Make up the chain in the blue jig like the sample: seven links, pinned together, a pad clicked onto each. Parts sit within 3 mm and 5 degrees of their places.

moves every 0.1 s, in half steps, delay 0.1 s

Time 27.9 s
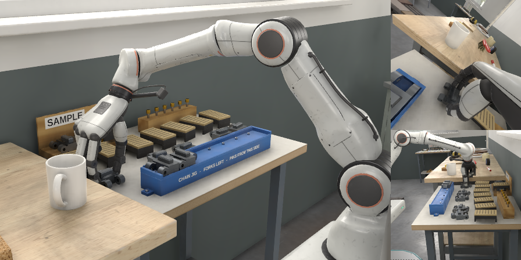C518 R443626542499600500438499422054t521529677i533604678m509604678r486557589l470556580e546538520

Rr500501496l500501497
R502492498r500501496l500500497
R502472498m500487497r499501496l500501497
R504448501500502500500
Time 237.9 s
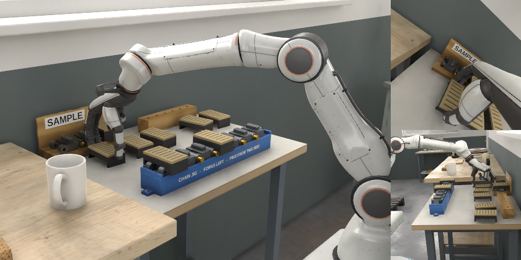C518 R438623581499600499431500572096t521509677i533626678m509626677r486557590l470556580e561547525

Rt502533497r500501496
Rr500501496l500501497
Rm499482498r500501496l500501497
hold
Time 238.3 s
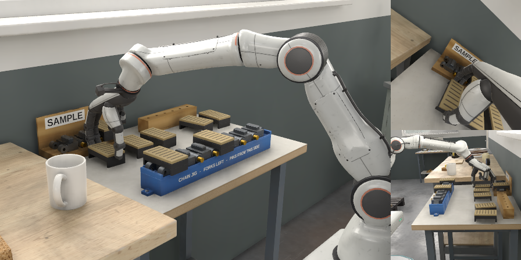C518 R438623581499600499431500572096t522509677i534626678m509626678r486558585l470557576e561547525

Rr499501497l500501497
hold
Rr499502498
hold
hold
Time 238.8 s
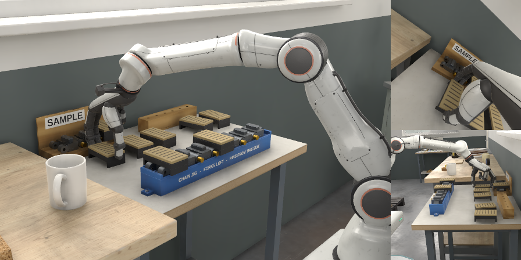C518 R438623581499600499431500572096t522509677i533626678m509626678r486559581l469559573e561547525

R504474499r500502499l500501499
R509450496
R532426485
R557420472502498500500
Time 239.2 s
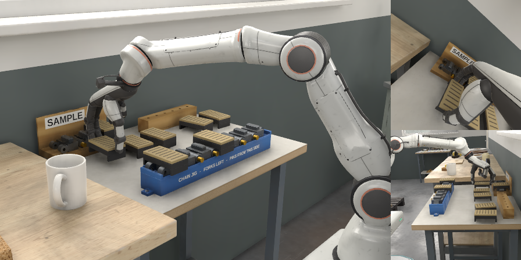C518 R439617580499600499431500572096t522509677i533626678m509626678r486561580l469560572e562546524

R581426459502496500500
R597440452500496500500
R602448449498496500500
R604448445498494498500
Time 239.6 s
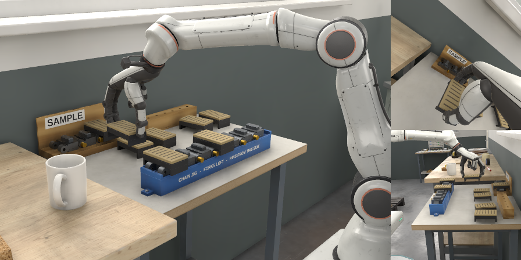C518 R459601570497600500429498570096t522509677i533626678m509626678r486561580l469560572e586535514

R602450447498494498500
R602450447498496498500
R604452447497496497500
R597462450497494497500
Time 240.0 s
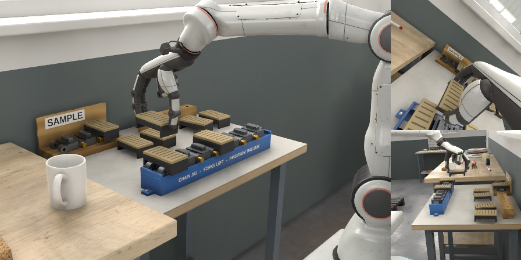C518 R478592559497600501427497568096t522509677i533626678m509626678r486561580l469560572e603532508

R577492460
R556524471499498496500
R530552486499498496500
R509562496
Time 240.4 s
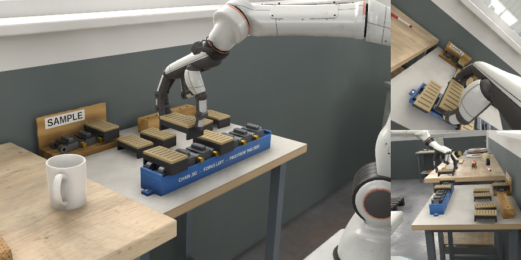C518 R494594551497600500425498566096t522509677i533626678m509626678r486561580l469560572e622533502

R502558500
R502546500
R502524500
hold
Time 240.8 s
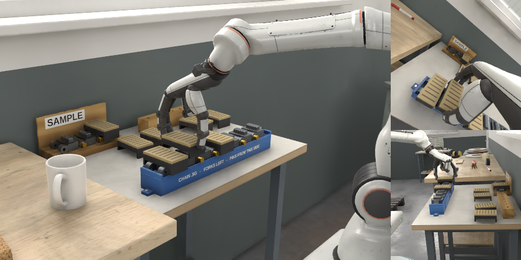C518 R494604551498600499425499566096t522509677i533626678m509626678r486561580l469560572e621533502

hold
hold
R500510500498500498500
R500520500
R500526500
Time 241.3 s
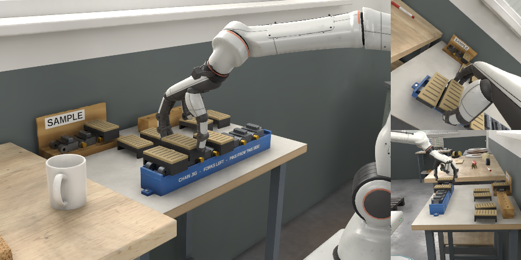C518 R493606551499600499425500566096t522509677i533626678m509626678r486561580l469560572e620533502

R502520500
R502512498
hold
R502500500498500500500t500533497m500482498
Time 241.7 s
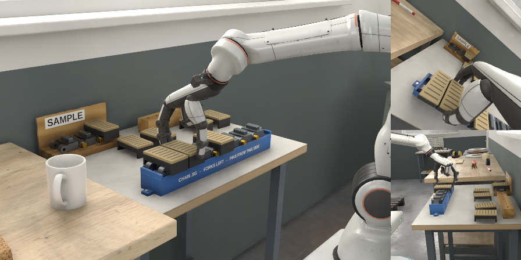C518 R493610551499600499425500566096t522509677i533626678m509626678r486561580l469560572e620533502

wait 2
Rt501525499i499487500m500486499
Rt500508500i500496500m500495500
Rt500499500i500501500m500501500
R502500500500500500500t500499500i500501500m500501500
Rt500499500i500502500m500501500
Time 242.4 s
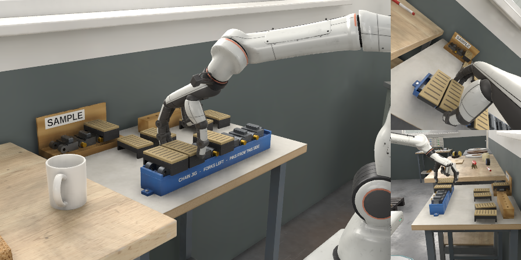C518 R493610551500600498425501566100t521506677i534628678m509628678r486561580l469560572e619533502

Rt500498500i500502500m500502500
R500500500t500494500i500506500m500505500r500499502l500499502
Ri500505500m500505500r500500505
Ri500501500m500503500r500499506l501497507
R502498500i500499500r500495506l502496506
R502496500m500499500r500496506l501498507
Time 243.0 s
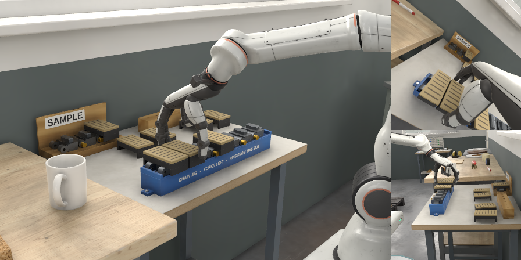C518 R493610551500600498425501566111t521501677i534633678m509633678r486560584l469558575e619533503

R502478500r500499507l501499505
R502462500t500503500i500497500m500497500l500500505
R502468500502502500500t500508500i500492500m500492500
R500484500t500512500i500488500m500488500
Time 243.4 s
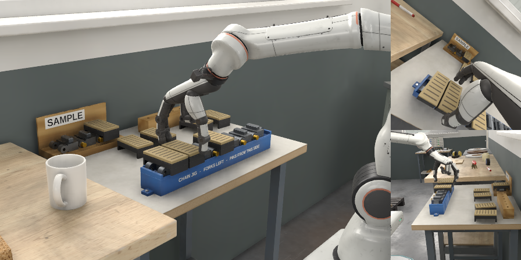C518 R493606551499600498425501566109t521501677i534631678m509632678r486557593l470555584e620533502

Rt500512500i500488500m500488500
Rt500511500i500488500m500488500
Rt500510500i500489500m500489500
Rt500509500i500495500m500495500
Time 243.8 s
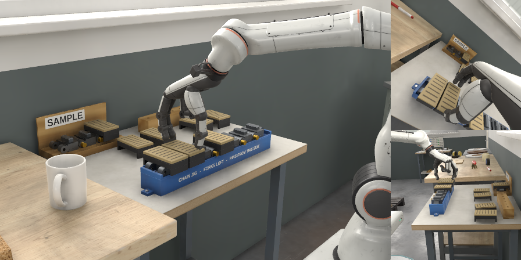C518 R493604551499600499425500566080t521515677i534616678m509617678r486557593l469555585e620533502

Rt500503500i500496500m500496500
R502500500t500502500
R502510500t500502500l501500499
R502522500t501512499i500493499m500494499r500500497l501501497
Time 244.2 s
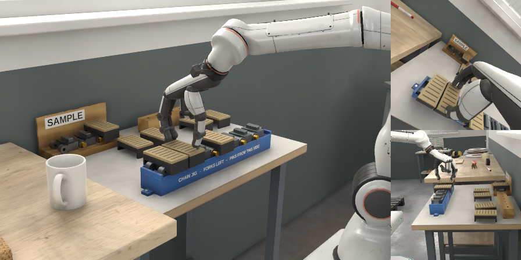C518 R493604551499600499425500566066t521522677i534609678m509609678r486557593l469555585e620533502

R502528500t500502500i500499500m500499500r500499500l501500500
R502532500i500501500m500501500r500500501l500500501
R502542500500500498500i500502500m500503501
R504550501t501500500m500504501
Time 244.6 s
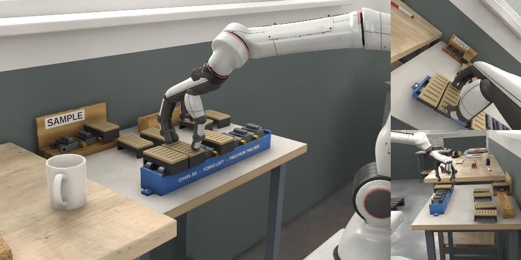C518 R493606551498600499425499566061t521524677i534607678m509606677r486557593l470555584e620533502

R504550501i500502501m500504502
Rt501500501i500503501
Rm500505502
hold
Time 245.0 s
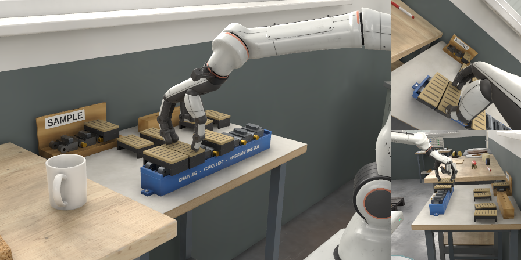C518 R493606551498600499425500566061t521524676i533607678m509606677r486557594l470556585e620533502

R504548501t502498501i501506501m500508502
R504530501t502497501m500509502
R501508504t502496501i501507501m501510502
R487476522502502498500t502488501i501514500m501516501
R470450543502504500500t501481500i500520499m500521500
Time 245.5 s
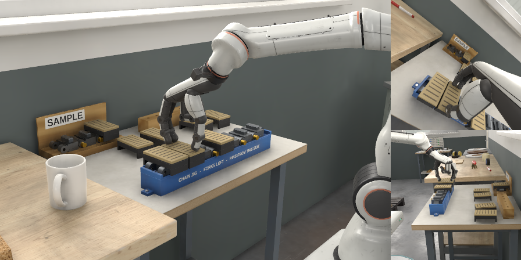C518 R493606551499600499425500566065t522524677i534610678m509611678r486557594l470556585e620533502

R450458567503504503500t499483499i499516499m500515499
R436490584503504503500t499485500i499512500m500511500
R431510591503504503500t499486500i500511500m500510500
R430512595503504505500t500485500i500511501m500513500
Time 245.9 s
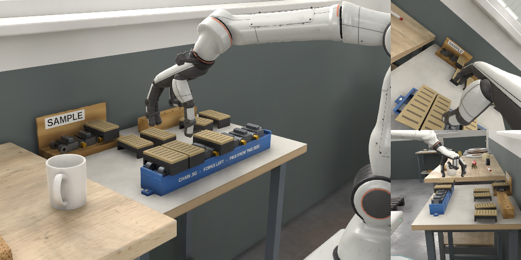C518 R483599564499600500427499568108t522503677i534632678m509633678r486557594l470556585e607532506

R430510593505504505500i500506501
R433512592505504505500i500505500
R438516585505504505500t500499500
R447524572505504505500
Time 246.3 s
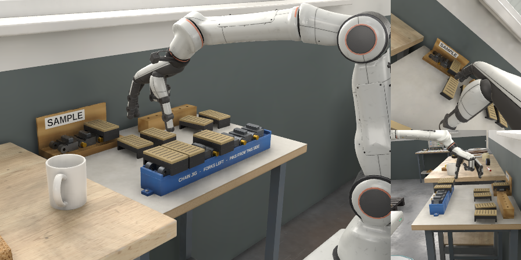C518 R468602585498600502429497570135t522488676i534643679m509645678r486557594l470556585e588534516

R465536548
R482550527503502505500
R494550509
R502540502
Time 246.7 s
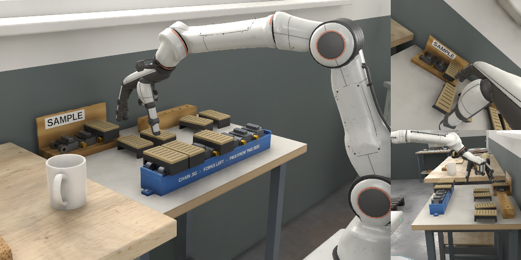C518 R459612596496600503430495571136t522488676i534645678m509645678r486557594l470556585e578538523

R502522498
hold
hold
hold
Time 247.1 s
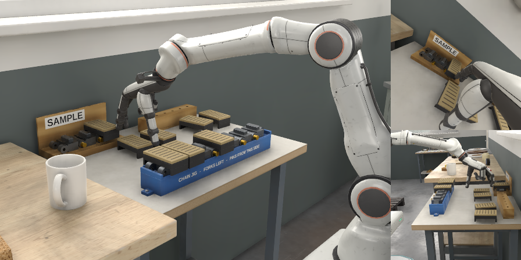C518 R459616596495600504430494571136t522488676i534645678m509645678r486557594l470556585e578538523

R504516501
R504530501502500500500
R502538500
R502530500t500503500i500498500m500498500
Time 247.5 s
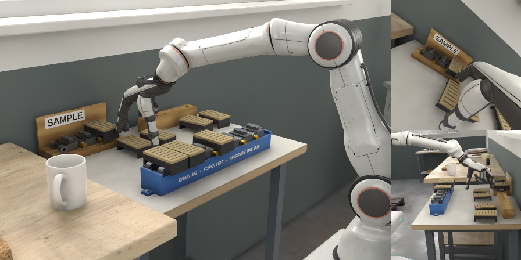C518 R459620597495600505430493571136t522488676i534645678m509645678r486557594l470556585e577539524

R502518500t500504500i500496500m500496500
R502504500498500500500t500503501i499500500m500498500
Rt500512503i499496502m500494501r500500497l501500498
R502498500498500498500t500520503i499490502m500490500r500500496l501501496
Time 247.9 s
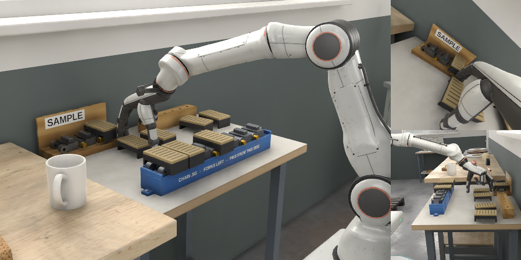C518 R459624597495600504430494571130t522491677i534643678m509642678r486557594l470556585e576539524

R502496500497500497500t500527502i500486502m499486500r500500496
R502498500495500497500t500520501i500489501r500500496l501501496
R502498500495500495500t500513500m500494500r500500496l501501497
R500498500495500495500t501515500i500493501m500493500r500501496l501501497
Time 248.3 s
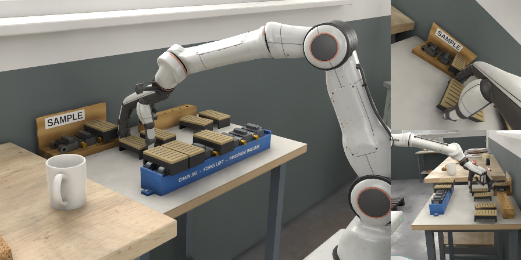C518 R459624597497600502430497571098t522512680i533632680m509632678r486557589l470557580e575540525

Rt501517499i500491501m500490500r500501496l500501497
R502500500t501518498i500489500r499501496l500500497
Rm500490499r499501496l500501497
Rt500519498i499489500m500489499r499501497l500501497
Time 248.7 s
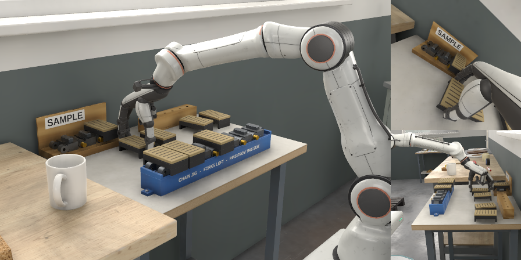C518 R459624597499600500430500571097t522513679i533631680m509631678r486558583l470558575e574540526

Rt500522498i499488500m500487499r500502497
Rt501523498i499487500l500501498
Rt501524497m500486499r500502499
hold
Rt501526497i500486500m500486499
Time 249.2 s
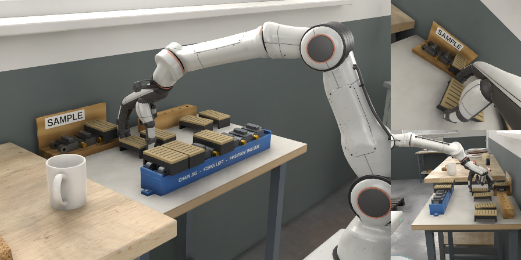C518 R459624597500600500430500571096t522512678i533629679m509630677r486560580l469560572e574540526

hold
R502486500
R504464499
R516440491
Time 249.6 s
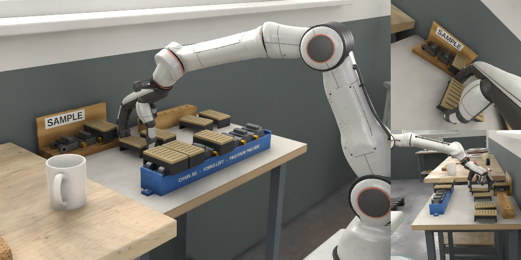C518 R459623597500600500430500571096t521511677i534629679m509629677r486561580l469560572e574540526

R534422477
R556420459500498500500
R576430445500496500500
R585442439500496500500
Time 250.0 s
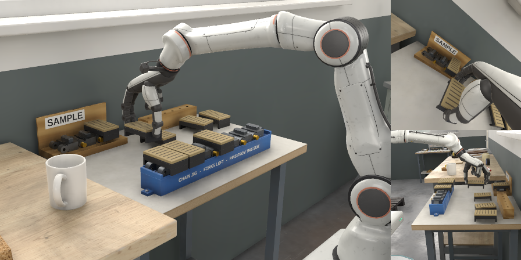C518 R465609592499600500430499571096t521511677i534629679m509629677r486561580l469560572e583536521

R588444436t502527498i499487500
R588444436498496498500
R586444437498496498500
R588448436498496498500
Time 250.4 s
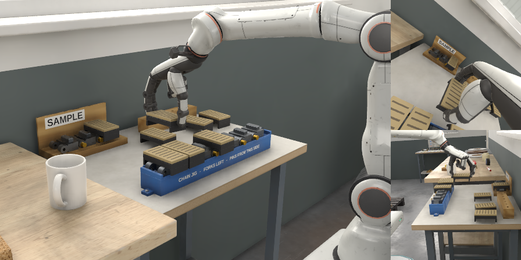C518 R486595576498600501428498569096t522511677i534629678m509629677r486561580l469560572e608532506

R585458439498496498500
R571484450
R549518466498498498500
R527546479
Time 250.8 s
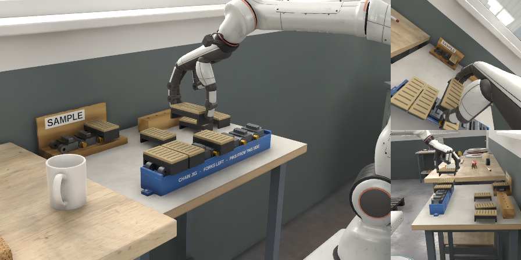C518 R502589564497600501426497568096t522511677i534629678m509629677r486561580l469560572e625534498

R512560490
R502560498
R500552500
R502534500
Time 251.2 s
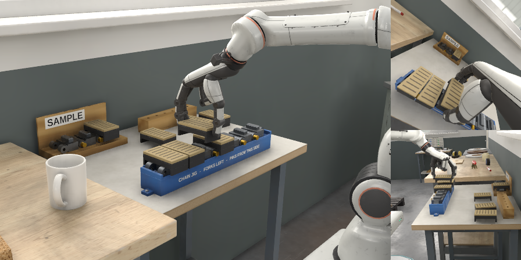C518 R505601562498600501426498567096t522511677i534629678m509629677r486561580l469560572e626534497

R502512500
hold
hold
hold
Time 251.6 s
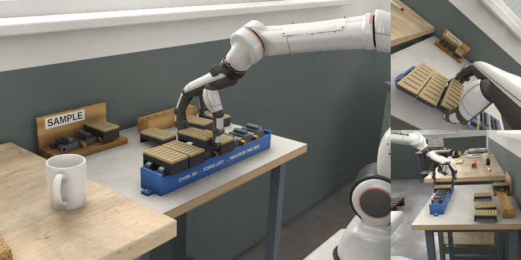C518 R505605562499600501426499567096t522511677i534629678m509629677r486561580l469560572e625534497

hold
hold
R500500500t503527498
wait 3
R502510500507498497500
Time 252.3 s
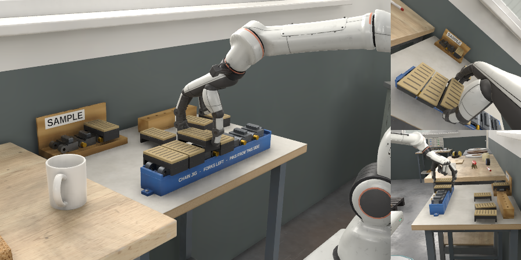C518 R504605562499600501426499567096t523511678i533629678m509629677r486561580l469560572e625534497

R500522500511496496500
R500526500509496498500
R502524500
R502514500
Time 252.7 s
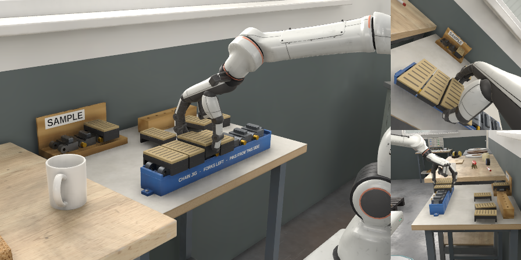C518 R504609562501600506425496566096t523511678i533629678m509629677r486561580l469560572e626534498

Rt500527498
hold
hold
R502502500t500514500i499494501m500493500
Rt501500500i500500501m500499500
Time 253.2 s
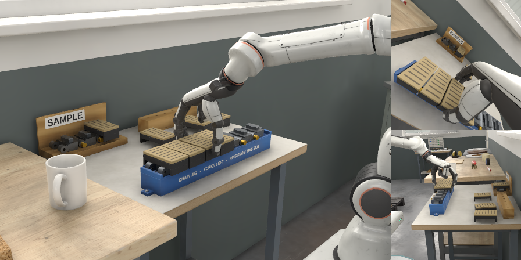C518 R504611563500600506425496565096t523511678i533629678m509629677r486561580l469560572e625534498

Rt500499500i500501500m500501500
Rt500499500i500501500m500502500
Rt500499500i500502499m500502500
R500500500t500498500i500503500m500502500
Rt500498500m500502500
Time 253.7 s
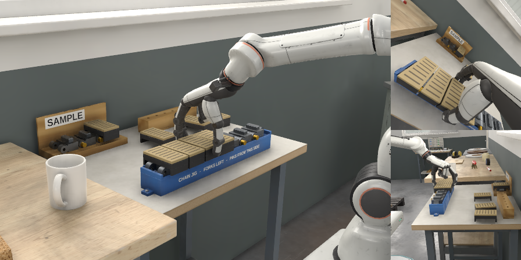C518 R505612563500600506425496566102t523508678i533632678m510632677r486561580l469560572e626534498

Rt500496500i500501500m500501500r500499502l500499502
R502488500t499495500i500498500l501498505
R502468500t498495499r500497509l502496506
R499460504496500501500t498503499i500497500m499494501r500497512l501497510
R497470505489500502500t499508499i500492499m499488500r500498510
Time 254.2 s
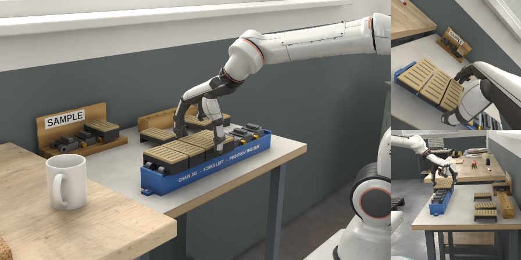C518 R504608562500600506425496566108t522503677i533632678m510633677r486559584l469557577e626534498

R497484505487500501500t500511500i500490500m500488501
Rt500511500i500489500m500488500
Rt500511500i500488500m500488500
Rt500509500i500489500m500495500
